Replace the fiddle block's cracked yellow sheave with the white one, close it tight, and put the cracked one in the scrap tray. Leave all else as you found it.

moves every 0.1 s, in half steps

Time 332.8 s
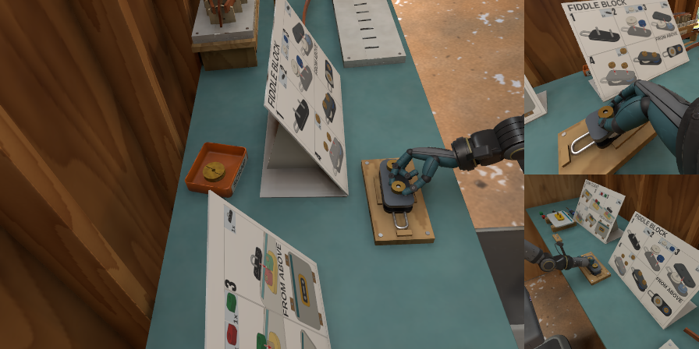C549 R548665378434556450440500580011t513523604i513556605m505536562e645580374

Rt507545468i509457468m500500497
Rt506542474i508460474m500500497
Rt504535481i507463480
R499500504500504500500t504536480i507460478m500500497
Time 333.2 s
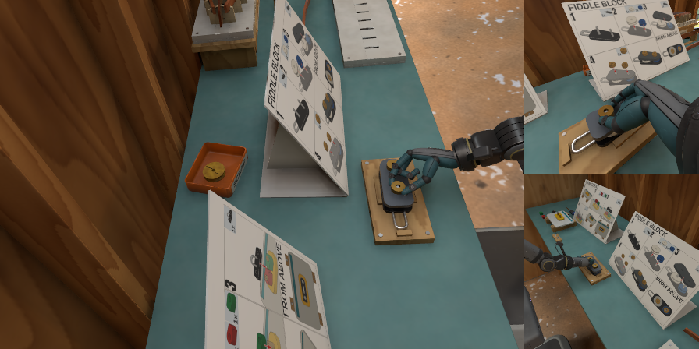C549 R548665378434556450440500580009t514526604i513557604m505536557e645580374

R501500504500512500500t506541474i509457473
R500500502500518500500t507544469i510455468m500500497
R500500502500524500500t507546467i510454465
R500498502500526500500t507545467e537536435
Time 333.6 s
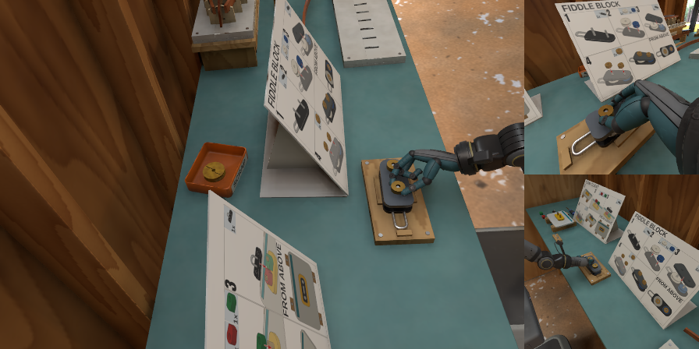C549 R548665378431556455445500584008t513526604i513557605m506536554e647582370

R500498502500528500500m500501499
R501498504500528500500
R501500504500528500500
R501500506500528500500
